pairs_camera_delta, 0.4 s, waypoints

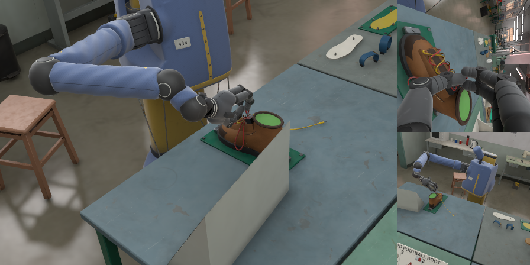R 146 -83 1684, 61 -6 79, 42 -82 -38, 0, tips 0 -8 158, 15 5 159, -15 7 160. Base. Camera 1911, -9 -80 -59

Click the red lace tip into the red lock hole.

position x=+2 y=+2 z=+1 rotation rx=-0.1 ry=+0.1 rz=+0.0 thumb thumb_x=+0 thumb_y=+2 thumb_z=-1 index index_x=+0 index_y=+0 index_z=+0 middle middle_x=+0 middle_y=-3 middle_z=-1 | base forward=+0 left=+0 turn_left=+0.0
